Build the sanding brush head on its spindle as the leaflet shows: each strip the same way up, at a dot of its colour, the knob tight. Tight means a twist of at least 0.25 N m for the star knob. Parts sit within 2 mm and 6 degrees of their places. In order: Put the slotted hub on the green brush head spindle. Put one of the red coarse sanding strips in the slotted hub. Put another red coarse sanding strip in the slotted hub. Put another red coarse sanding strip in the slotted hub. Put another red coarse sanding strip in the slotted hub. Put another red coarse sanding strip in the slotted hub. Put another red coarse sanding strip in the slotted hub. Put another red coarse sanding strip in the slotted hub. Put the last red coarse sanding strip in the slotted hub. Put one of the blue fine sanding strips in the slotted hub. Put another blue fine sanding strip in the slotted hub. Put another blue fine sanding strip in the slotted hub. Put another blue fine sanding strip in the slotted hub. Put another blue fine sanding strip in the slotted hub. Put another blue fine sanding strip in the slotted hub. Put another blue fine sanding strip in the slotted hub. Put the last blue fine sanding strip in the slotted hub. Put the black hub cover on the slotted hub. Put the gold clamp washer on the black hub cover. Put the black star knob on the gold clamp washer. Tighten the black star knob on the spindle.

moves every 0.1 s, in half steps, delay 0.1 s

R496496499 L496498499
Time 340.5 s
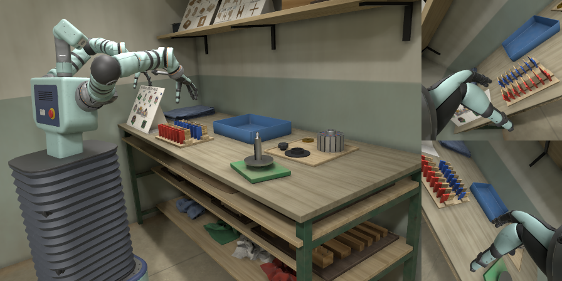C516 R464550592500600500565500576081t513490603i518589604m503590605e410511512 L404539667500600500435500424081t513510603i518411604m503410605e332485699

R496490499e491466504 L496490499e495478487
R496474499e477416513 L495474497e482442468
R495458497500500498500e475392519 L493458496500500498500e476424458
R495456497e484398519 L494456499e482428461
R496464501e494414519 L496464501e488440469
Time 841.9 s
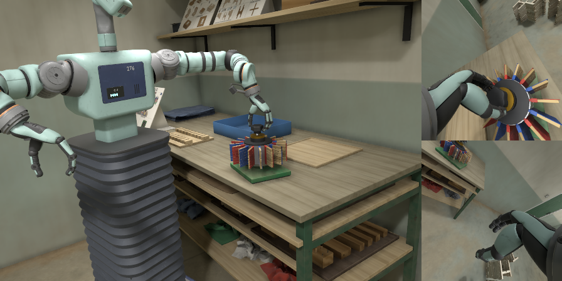C516 R407557412500600500600500503052t513507605i517572605m504572605e324515450 L532574546479597514419475553041t513489605i518435606m503436606e516516627

L494498502500590500500t499493499i500505499m501504498
L494496502500598500500t500484497i500509498m500507498e498518502
L494496502500600500500t501479496i499513497m500509498
L492498502500600500500t501481497i499514497
L492498504500600498500i499515497m501510498
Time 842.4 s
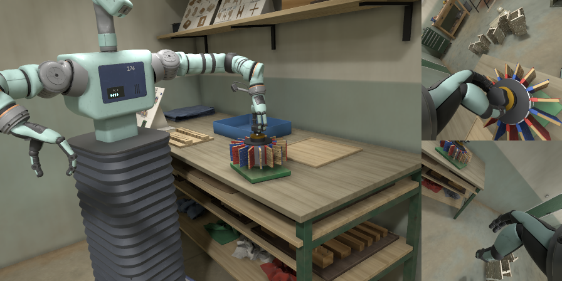C516 R407557412500600500600500503052t513507605i517572605m504572605e323515450 L532574546496597525485475596038t513487604i518436605m503438605e516519629

L494498506500600498500m501509498
L494498506502600500500
L496498508502600498500
L498498510500600498500
L498498510500598498500
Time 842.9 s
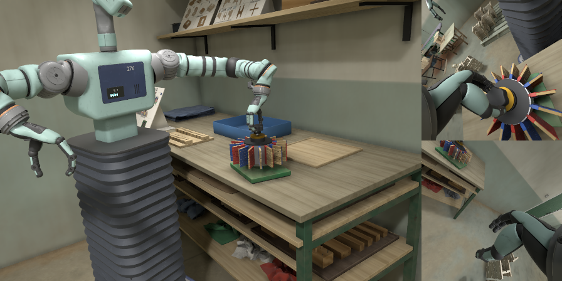C516 R407557412500600500600500503052t513507605i517572605m504572605e323515450 L531574546519597517570475567037t513487605i517436605m503438605e518524621

L500498510502598498500
L502498510502600498500
L504498510500600498500
L504498510500598498500
L506498510502598498500
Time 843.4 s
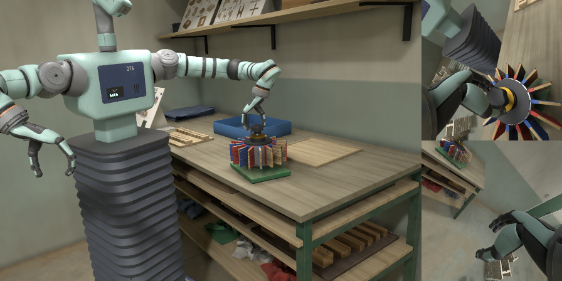C516 R407557412500600500600500503052t513507605i517572605m504572605e323515450 L531574547525597494595474482037t513487605i517436605m503438606e520526611

L508498508500598496500
L508498506500598496500e504482486
L508498504500600498500e504474492
L510498504500600498500e502480500
L510498502498598496500e502486504
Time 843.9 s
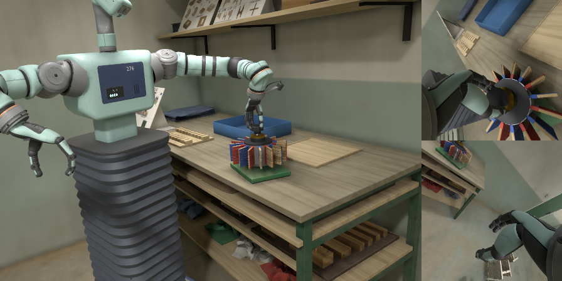C516 R407557412501600500600499503052t513507605i517572605m504572605e324515450 L531574548507597475531474408037t513487605i517436605m503438606e521522607

L508498500498594498500e500502512
L506498500498570498500
L506498500498544498500
L504496500498522498500
hold
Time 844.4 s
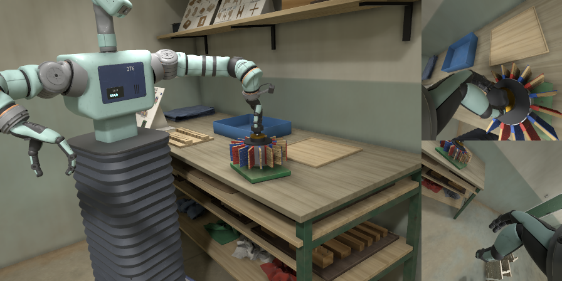C516 R407557412500600500600500503052t513507605i517572605m504572605e324515450 L532575548491597476468474409037t512488605i517437605m503438605e520523609

hold
L500498502500500500500
hold
Lt502480496i500513497
hold
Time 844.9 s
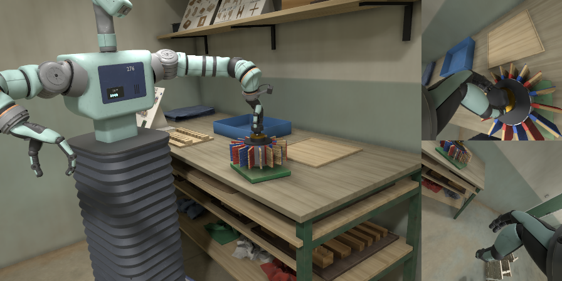C516 R407557412500600500600500503052t513507605i517572605m504572605e324515450 L532575548490597477466475409037t513488605i517437605m503439605e520523609

L500498502500500500500
hold
hold
hold
L500498502500500500500
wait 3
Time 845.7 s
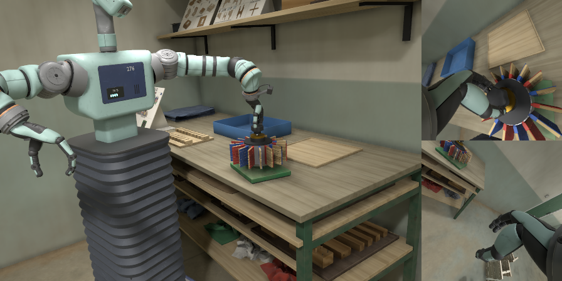C516 R407557412500600500600500503052t513507605i517572605m504572605e324515450 L532575548490597478466476409037t513488605i517437605m503439605e520523609

hold
L502498502496494498500t501489499i500507499m500505499
L502496500494488498500t500499500i500501500m500501500
L502496500496478498500t501501500i500499500m500499500
L500498500498464500500t501501500i500499500m500499500
L498498500500436500500t501501500i500498500m500498500
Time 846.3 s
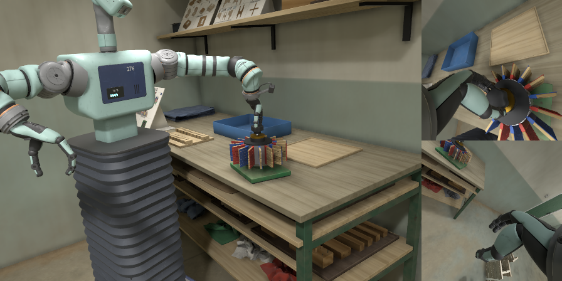C516 R407557413500600500600500503052t513507605i517572605m504572605e324515450 L532574548494596474477474406041t512490605i518436605m503437606e520522609

L494498502500412500500t501502500i500497500m500498500
L492496502500402500500t500505500i500493500m500492500
L494496502500400500500t500503500m501492499
L494496500498400502500t500501500i500496500m501494499
L494498500498402502500i500499500m500499500
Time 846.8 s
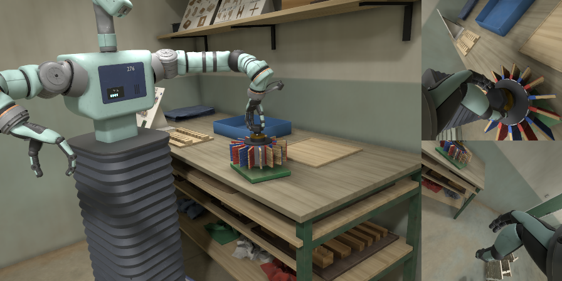C516 R407557412500600500600500503052t513507605i517572605m504572605e323515450 L531574547518596480564473428052t513493605i518429605m503428605e521515607

L496498500500402500500m500501500
L498498500500400500500
L498498498500402502500
L498498498498402502500
L498496498498402500500
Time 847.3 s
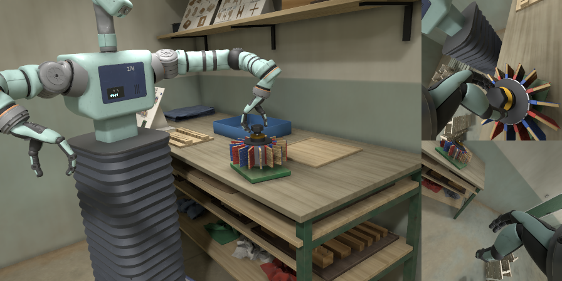C516 R407557412500600500600500503052t513507605i517572605m504572605e323515450 L531575547526597500597474502052t513493605i518429605m503428605e521514611

L500496498500402500500
L500498498500402500500
L502498500498402500500
L502498500498400500500
L502498498498400502500
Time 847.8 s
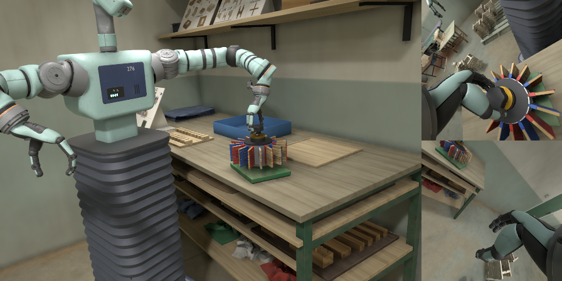C516 R407557412500600500600500503052t513507605i517572605m504572605e323515450 L531575547513596523545474585051t513493605i518429605m503428605e518510623

L504496498498402502500
L504496502500402500500
L502496502500400500500
L502496502498400500500
L502498502498400500500
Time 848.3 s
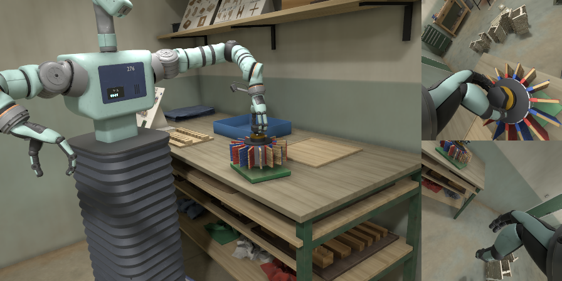C516 R407557412500600500600500503052t513507605i517572605m504572605e324515450 L532574547491597524465474590051t513493605i518429605m503428605e516506627

L504498504500404500500
L504498504500428500500
L500496502498454500500
L500498502498478500500
L500498502500494500500
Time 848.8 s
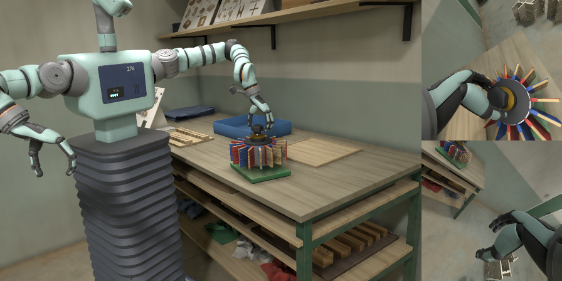C516 R407557412500600500600500503052t513507605i517572605m504572605e324515450 L532575547478597512416475549051t513493605i518429605m503428605e517505625

hold
hold
L498498502500502500500t500498500i500502500m500503500
L498498502500504500500t500496500i500505500m500505500
L498496502500508500500m500505500
L498496502500514500500t500496500i500505500m500505500
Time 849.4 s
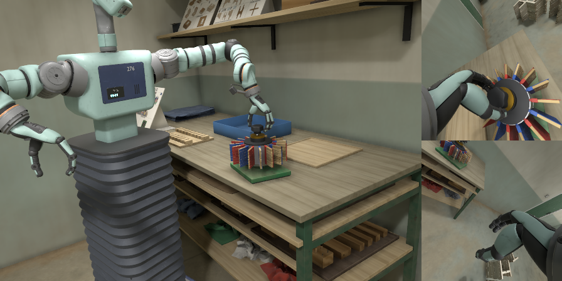C516 R407557412500600500600500503052t513507605i517572605m504572605e324515450 L532575547478597513417475550048t513491605i518431605m503431605e517505625

L498498500500530500500t500496500i500505500m500505500
L498498500500550500500t500496500i500505500m500505500
L496498502500572500500t500501500i500501500m500505500
L494498502500590500500t500494499i500504499m500501499
L494498502500598500500t500486498i500509499m500503499
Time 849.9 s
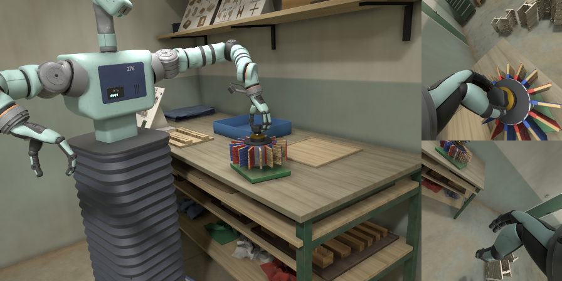C516 R407557412500600500600500503052t513507605i517572605m504572605e324515450 L532574546485597521442474578040t513489605i518435606m503436606e516505627

L494498502500598500500t500480496i500514497m500505498e504506492
L494498504500600500500
L494498504500600500500t500481496i499516497m501508498
L494498504500600500500
L494498506500600500500
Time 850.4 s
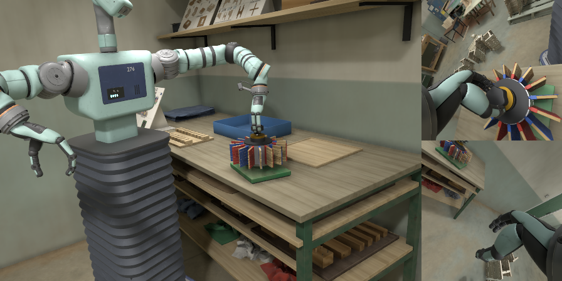C516 R407557412500600500600500503052t513507605i517572605m504572605e323515450 L531575547508597524529475592037t513486604i518435605m503437605e517508625

L496498508500600498500t501481496
L498498508500600498500
L498498508502598498500
L500498508502598498500
L502498510500598498500
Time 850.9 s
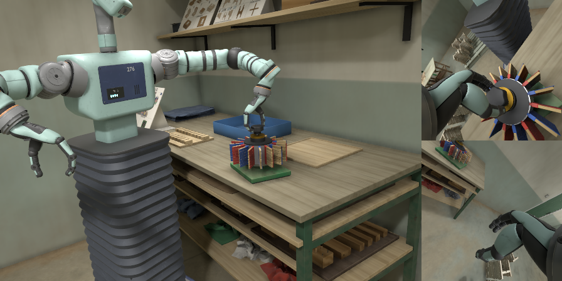C516 R407557412500600500600500503052t513507605i517572605m504572605e323515450 L531575547524597507592475529037t513486604i518436605m503437605e520514616

L502498510500598498500e505502464
L504498508500598496500
L504498508500598496500
L506498508500598498500
L508498506500598498500
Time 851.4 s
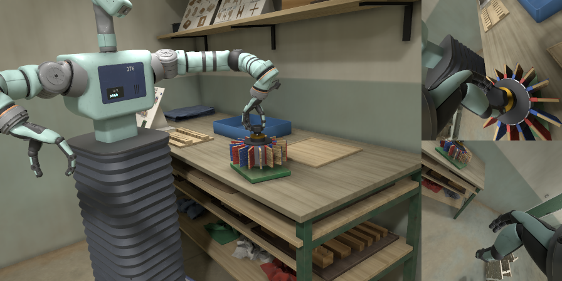C516 R407557412500600500600500503052t513507605i517572605m504572605e323515450 L531575547520596483577474442037t512487605i517436605m503437605e521515608

L506498504500598498500
L506498504500598498500
L508498502498598498500
L508498502498592498500t503480496
L506498502498570498500
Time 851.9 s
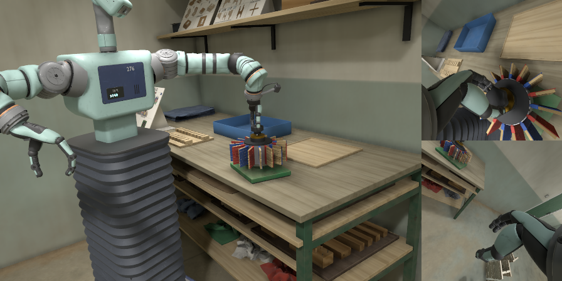C516 R407557412500600500600500503052t513507605i517572605m504572605e324515450 L532575548496597474488474404037t512487604i517436605m503437605e521521608

L504498500498544498500
L502498500498520500500
L502498502
hold
hold
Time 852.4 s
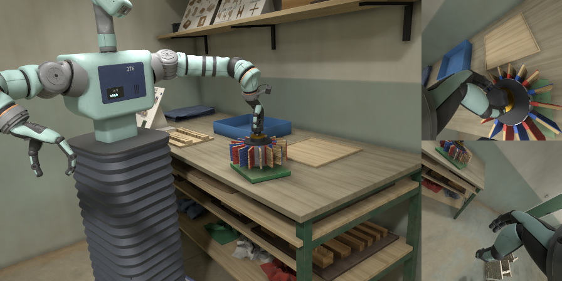C516 R407557412500600500600500503052t513507605i517572605m504572605e324515450 L532575548489597477461474412037t512487605i517437605m503438605e520523610

L500498502500500500500
hold
hold
hold
L500498502500500500500
hold
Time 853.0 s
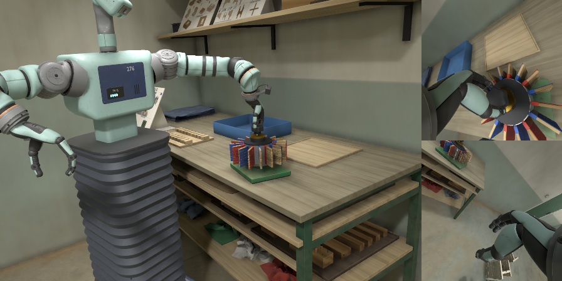C516 R407557412500600500600500503052t513507605i517572605m504572605e324515450 L532575548489597477460475412037t513487605i517437605m503438605e520523610

hold
hold
L502498502496494500500t502486498i500510498m500504499
L502498502496486500500t500496500i500503500m500501500
L502498502496476500500t500501500i500499500m500499500
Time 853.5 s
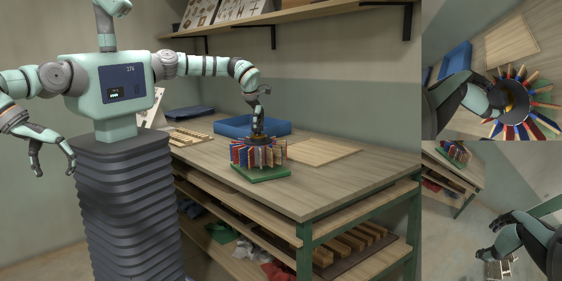C516 R407557412500600500600500503052t513507605i517572605m504572605e324515450 L532575548490597477461475411038t513488605i518437605m503438605e520523610

L500498502498462500500t501501500i500498500m500499500
L498498502498434502500t502501500i500498500m500498500
L496498502498408502500t502502500i500497500m500498500
L492498502500396500500t501505500i500494500m500493500
L492496502500394500500t500503500m500493500
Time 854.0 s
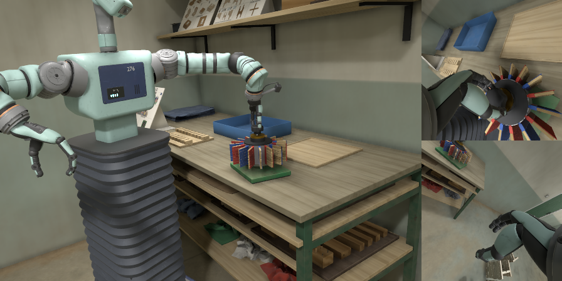C516 R407557412500600500600500503052t513507605i517572605m504572605e324515450 L532575548505596474518473405044t513490605i518433606m503434605e521518607

L494496502500396502500
L494496500500398502500m500498500
L496496500500398500500
L498498500498396500500m500501500
L498498498498396500500
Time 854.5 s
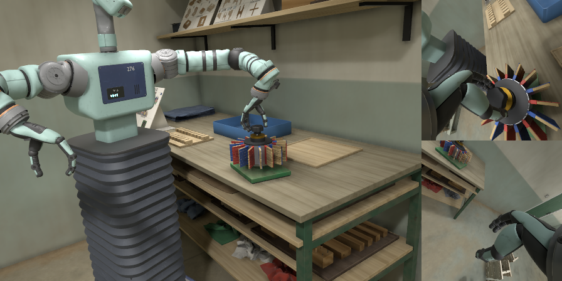C516 R407557412500600500600500503052t513507605i517572605m504572605e323515450 L531575547524596490590474465052t513493605i518429606m503428605e521514608

L498498498500398502500
L498498498500398502500
L500498498498398500500
L500498498498398500500
L502496498500398500500
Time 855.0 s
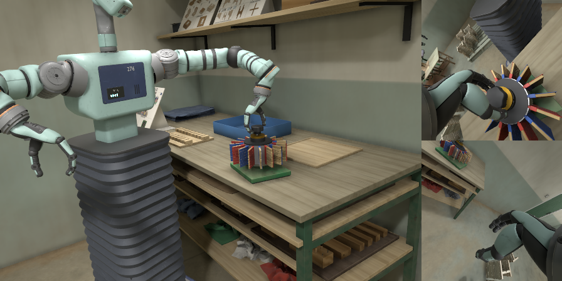C516 R407557412500600500600500503052t513507605i517572605m504572605e323515450 L531575547520597517572474564052t513493605i518429606m503429605e519511620

L502496498500396500500
L502498500498396500500
L502498500498398500500
L504496500498398500500
L504496502498396502500
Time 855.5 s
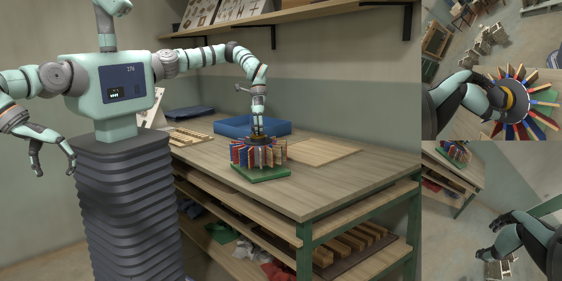C516 R407557412500600500600500503052t513507605i517572605m504572605e324515450 L532575547497597526486474596052t513493605i518429606m503429605e516506627

L502498502500396502500
L504498504500396500500
L504498504500400500500
L502496502498424500500
Re500502500 L500496502498452500500e505492484
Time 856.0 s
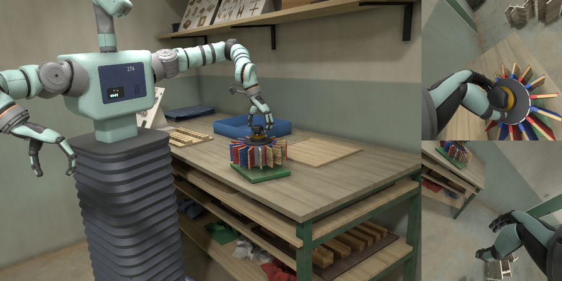C516 R407557412500600500600500503052t513507605i517572605m504572605e324515450 L532575547478597512416474548052t513493605i518429606m503429605e517504624

L500498504500476500500
hold
hold
hold
L498498502500502500500t500496500i500504500m500505500
L498498502500504500500
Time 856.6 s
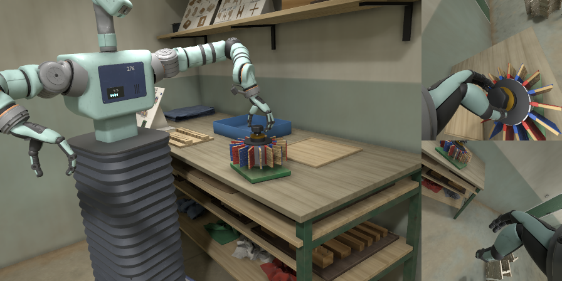C516 R407557412500600500600500503052t513507605i517572605m504572605e324515450 L532575547477597510412474539050t513493605i518429606m503429605e517503623

L498496502500508500500t500496500i500504500m500505500
L498496500500516500500t500496500i500505500m500505500
L498498500500532500500t500496500i500505500m500505500
L498498502500550500500t500501500i500505500m500505500
L498498500500572500500t499497500i500502500m501501500
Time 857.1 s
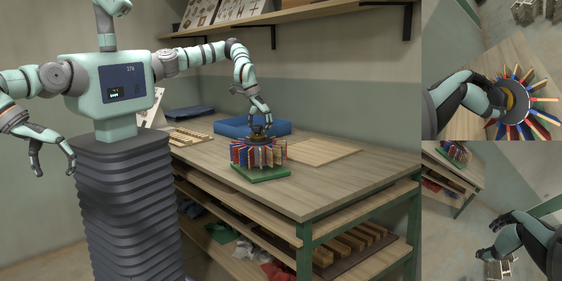C516 R407557412500600500600500503052t513507605i517572605m504572605e324515450 L532575546479597515421474556041t514489605i518435606m503436605e517503624

L496498500500588500500t499489499i500507499m501503499
L494496502498596500500t500481497i500511498m501504499
L492498502498600500500t500480496i500513497m500505498
L494498502500600498500t501480496i499515497m500508498
L494498504500600498500
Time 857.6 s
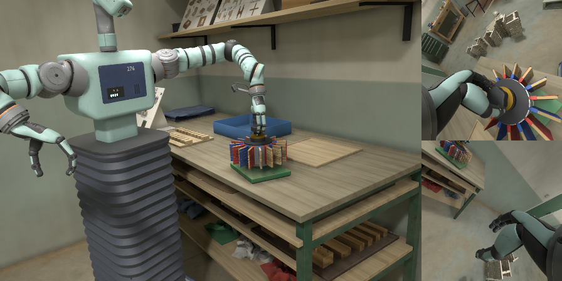C516 R407557412500600500600500503052t513507605i517572605m504572605e323515450 L532575546498597525491475596038t513486605i518436605m503436605e516505627

L494498504500598500500
L496498506502600500500
L496498508502600498500
L496498508500598498500
L498498508500598498500e509512462
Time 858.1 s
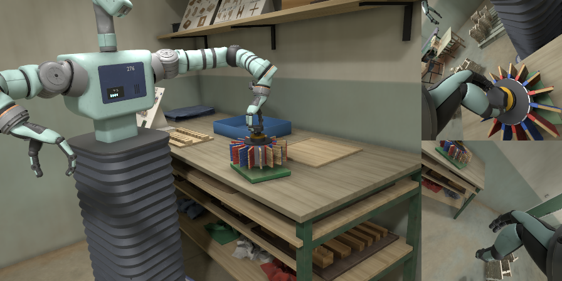C516 R407557412500600500600500503052t513507605i517572605m504572605e323515450 L531575547520597516573474563038t513486605i517436605m503437605e519511621

L500498508500600498500e509508458
L500498508502598498500
L502498508502598498500
L504498508500598498500
L504498508500598498500
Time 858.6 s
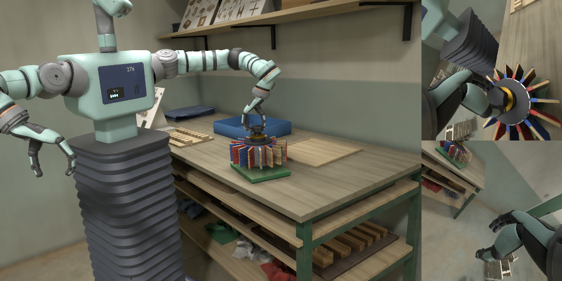C516 R407557412500600500600500503052t513507605i517572605m504572605e323515450 L531575547524597491591474468037t513487605i517436605m503437605e521514609

L506498508500598498500
L506498506500598498500
L506498506500598496500
L506498504500598496500
L508498502500598498500
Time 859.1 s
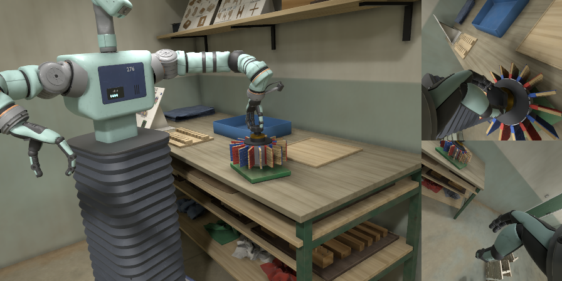C516 R407557412500600500600500503052t513507605i517572605m504572605e324515450 L531575548509597476536474410038t513487605i517436605m503437605e521516606

L506498502498592500500
L506498502498570498500
L504498502498544498500
L502498502498520500500
hold
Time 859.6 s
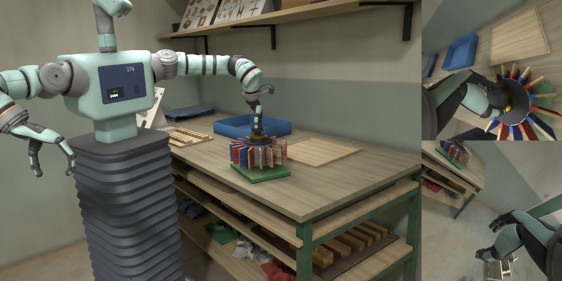C516 R407557412500600500600500503052t513507605i517572605m504572605e324515450 L532575548493597475473474407038t513487605i517436605m503437605e521521609

hold
L502498502498496500500t501485497i500511498m501506499
L502498502498490500500t500495500i500504500m500502500
L500498502500478500500t500501500i500499500m500499500
L500498502500462500500t501501500i500498500m500499500
L498498502498436500500t502501500i500498500m500498500
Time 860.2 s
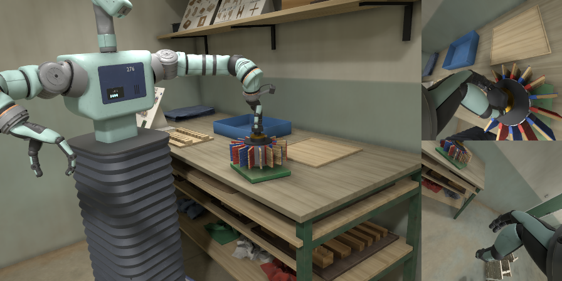C516 R407557412500600500600500503052t513507605i517572605m504572605e324515450 L532575548494597475479474406040t511489605i517436606m503437606e521521608

L494498502498412500500t501502500i500497500m500498500
L492496502498400500500t501505500i500495500m500494500
L494496502500398500500t500504500i500495500m500493500
L494496500500400502500t500502500m501495500
L496498500498400502500m501498500
